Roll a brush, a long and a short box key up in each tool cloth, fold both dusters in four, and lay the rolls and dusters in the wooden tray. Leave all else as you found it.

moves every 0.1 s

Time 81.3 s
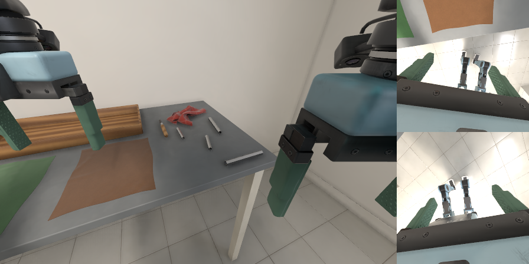C531 R536538275499600500600501501110e609507270 L446534297501600501600499501110e385508260 E500531

hold
E500495
E500482
E500462
E500438
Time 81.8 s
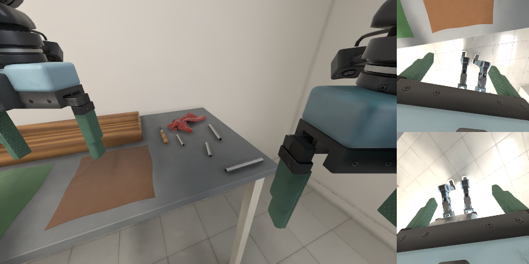C527 R536539274499600500600501501110e609509269 L446536297501600501600499501110e385509259 E500527

E500415
E500393
E500373
E500356
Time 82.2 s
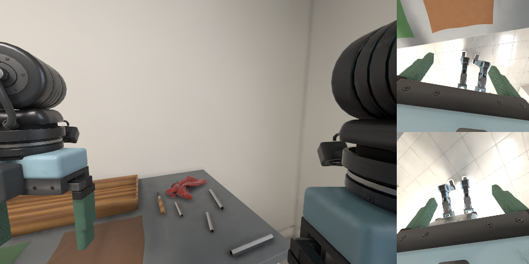C503 R536549275499600500600501501110e609519270 L446546297501600501600499501110e385519259 E500502

E532374
E589420
E639463
E668488
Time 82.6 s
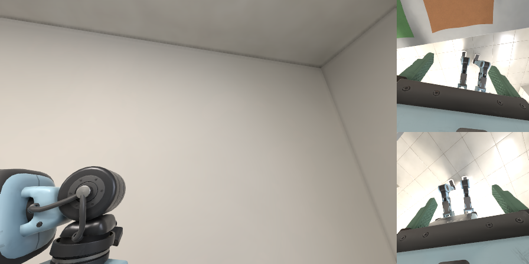C478 R548558267499600500596501472110e617528241 L468555314501600500596499472110e399528296 E517478

E677496
E633542
E577593
E531629
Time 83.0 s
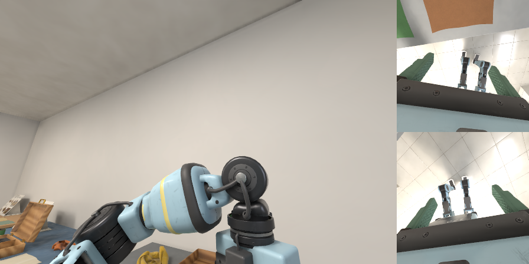C486 R560556231500600500562501421110e601525170 L523552316501600500562499422110e456526342 E552486

E510637
E503627
E501609
E500588
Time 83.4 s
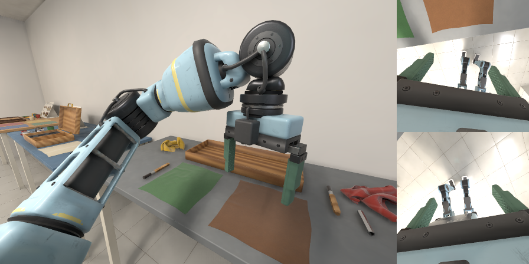C518 R560543226500600500559501419110e599513163 L526539312501600500559499419110e460513340 E554518

E500564
E500539
hold
hold
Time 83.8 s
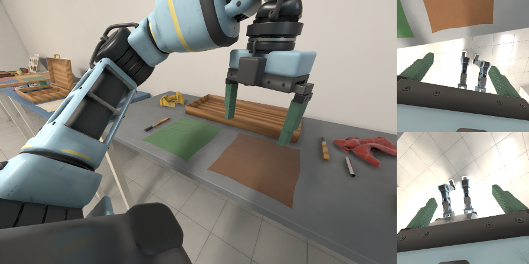C531 R560537227500600500559501419110e599507164 L526534313501600500559499419110e460508341 E554531

hold
hold
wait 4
R500501500 L500501500
Re501497499 Le499497501
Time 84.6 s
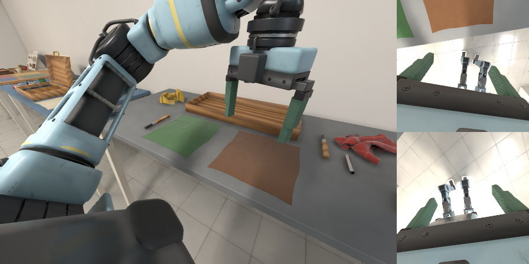C532 R560538227500600500559501419110e599507164 L526535313501600500559499419110e460508341 E554531

Re501495498 Le498495501
Re501494498 Le498494501
Re501494498 Le498494501
Re501492498 Le497491501
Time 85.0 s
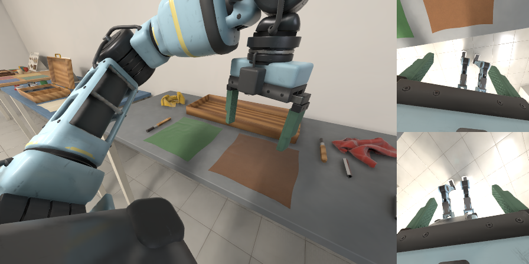C532 R561543228500600500559500419110e600510164 L527540314501600500559499419110e460510343 E554531

Re502492498 Le497491502
Re502491497 L500501500e497490502
Re501490497 Le497489502
Re501489497 L500501500e497488502
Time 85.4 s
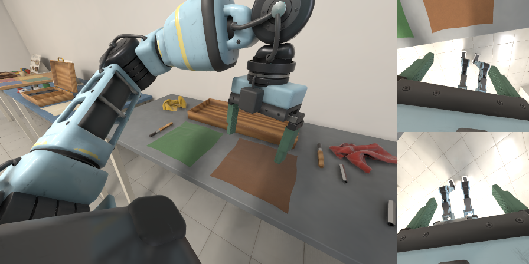C532 R563551229500600500559500419110e602514164 L529548315501600500559499419110e461514344 E554531

R500501500e501488498 Le497487502
Re501488498 Le497486501
Re501488498 Le497487501
Re500488498 Le497487501
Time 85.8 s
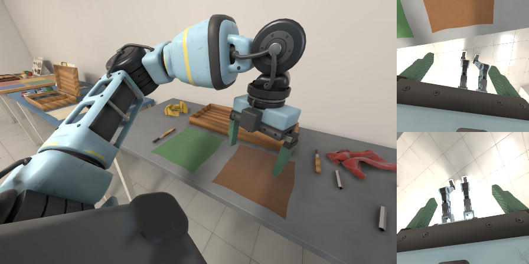C532 R565561231500600500559500419110e605518165 L531558317501600500559499419110e462518347 E554531

Re500488498 Le497487501
Re500487498 Le497486500
Re499487498 Le497485500
R500500500e499487498 Le498485499
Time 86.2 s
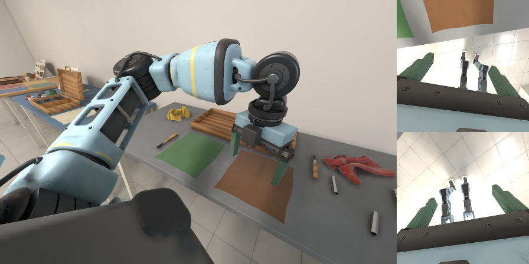C532 R568571233500600500559500419110e608523166 L534568319501600500559499419110e464521349 E554531

Re498486498 L499500500e498485499
R499499500e498487498 Le498486499
Re498489498 Le498488498
R500500500e498492498 L500500499e499490498
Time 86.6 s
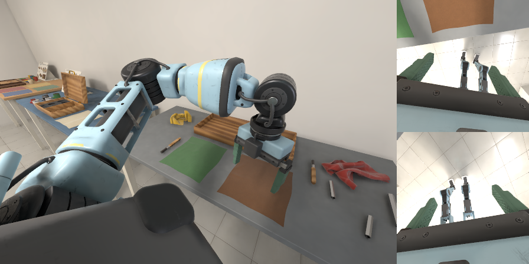C532 R571580235500600500559500419110e610525168 L537577321500600500559499419110e466523350 E554531

Re498493498 Le499493499
R500497500e498492498 Le498492499
Re499496499 L500499500
hold
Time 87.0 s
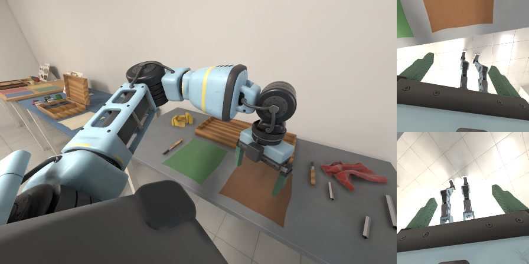C532 R573584236500600500559500419110e611527169 L539580322501600500559499419110e468525351 E554531

hold
L500498500
hold
hold
hold
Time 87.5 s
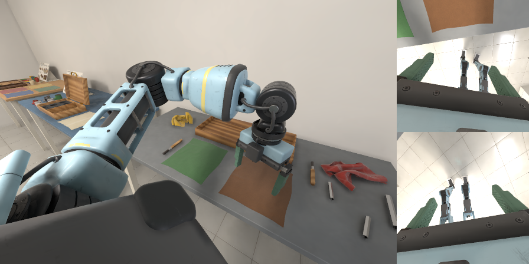C532 R573583236500600500559500419110e611527169 L539580322501600500559499419110e468525351 E554531

B505502504
B515505511
B526508520
B537512528
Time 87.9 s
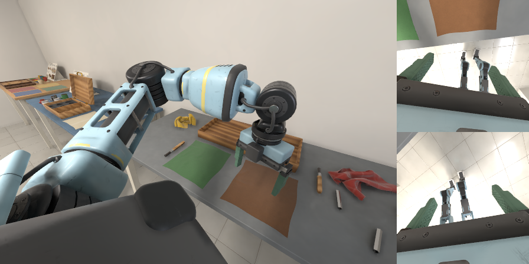C531 R573583236500600501559500419110e610527166 L539580322501600500559499419110e468525351 E554531

B546515535
B552518541
L500500502 B557520545
B560521547
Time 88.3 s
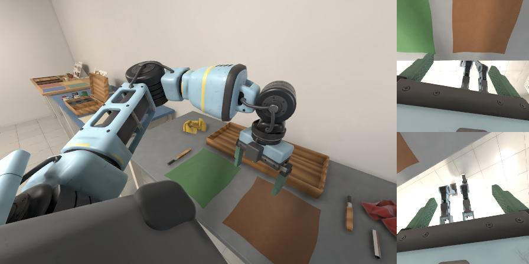C532 R573583236500600500559500419110e608527164 L539580323501600500559499419110e468525349 E554531

B560521547
B559520546
R499499500 B556519543
B550517539
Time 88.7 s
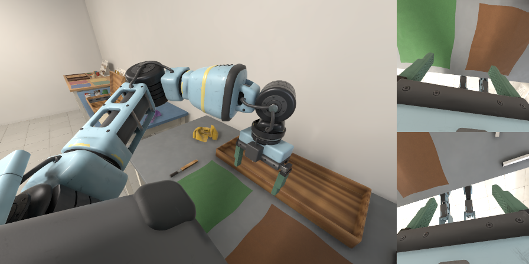C532 R573583236500600500559500419110e608527164 L539580322501600500559499419110e467525349 E554531

B542515533
B533511527
B523508519
B512504510
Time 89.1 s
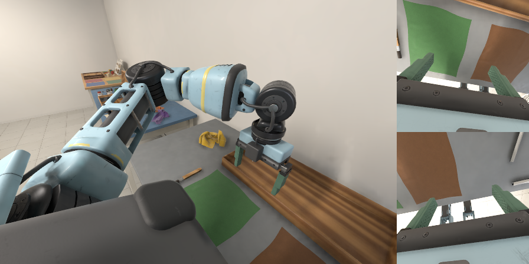C532 R573583236500600500559500419110e610527167 L539580322501600499559499419110e467525350 E554531

hold
hold
hold
hold
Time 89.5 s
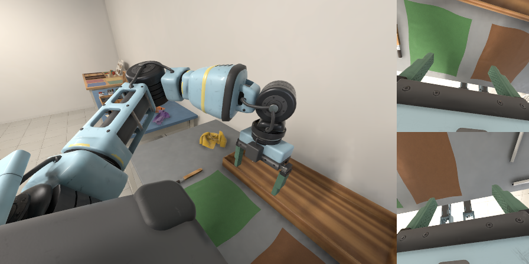C532 R573583236500600500559500419110e611527169 L539580323501600500559499419110e468525352 E554531

hold
hold
hold
hold
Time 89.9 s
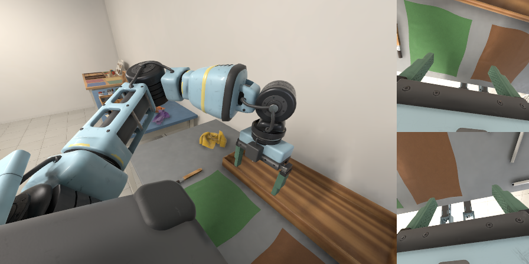C532 R573583236500600500559500419110e611527169 L539580322501600500559499419110e468525351 E554531

E493502
E473508
E442517
E409527
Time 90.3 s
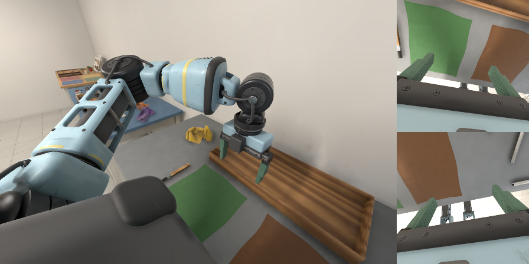C534 R571582247500600500570500428110e618526186 L525579327501600500570499429110e450524345 E546534

E381535
E362541
E353543
E357542
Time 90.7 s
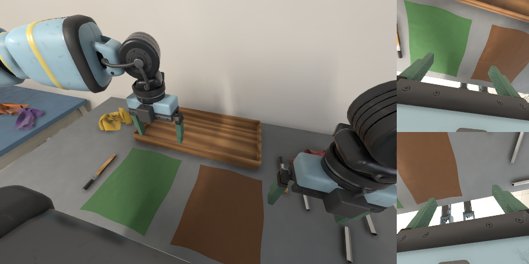C544 R548578284500600500598500480110e622522260 L465575325501600500598499480110e393520298 E512544

E372537
E398530
E431520
hold
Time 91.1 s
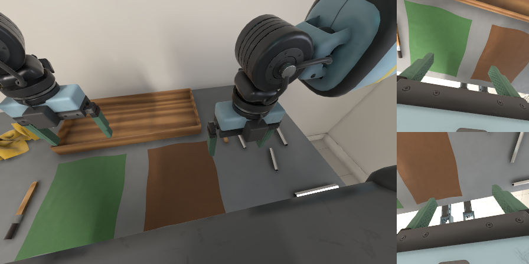C551 R521576300500600500598500522110e598520309 L429573303501600501597499523110e374518249 E487551

hold
hold
hold
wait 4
R499500498499501501500
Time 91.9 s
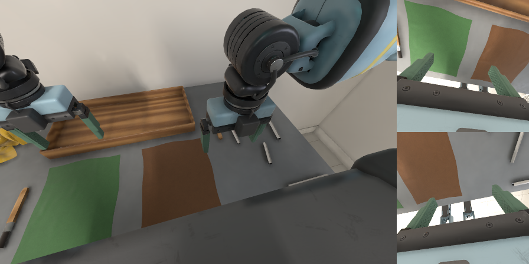C552 R519576301500600500597500525110e596519312 L426572301501600501597499526110e373517245 E486552

R498501496497503502500
R496501493494505503500
R494501490492507503500
R493500487490509504500e504501499
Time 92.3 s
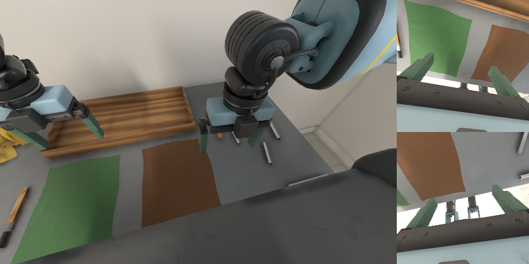C552 R517576298496600492598506518110e596521312 L426572301501600501597499526110e373517245 E486552

R490499485488512506500e504501498
R488497483485515506500e506505499
R487495482483517506500e507507499
R484492481481519507500e507506498
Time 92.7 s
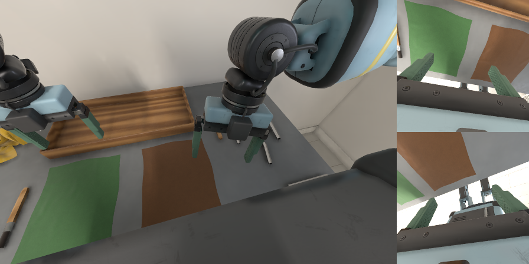C552 R512575291483595473599516494110e599523312 L426572301501600501597499526110e373517245 E486552

R481489481478521507500e508510499
R479484483475524507500e509511498
R478479487472526506500e510510497
R476475491469528505500e510510497
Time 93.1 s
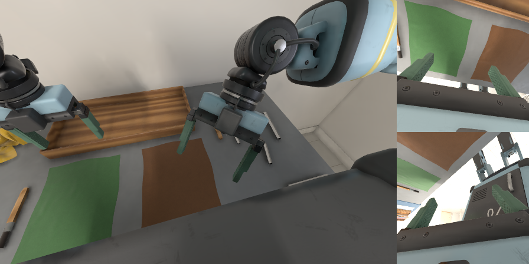C552 R503568283460577451587515453110e602526311 L426572301501600501597499526110e373517245 E486552

R475472497467529504500e510511497
R474468506464531504500e512509495
R475466515462533503500
R477466525459533501500
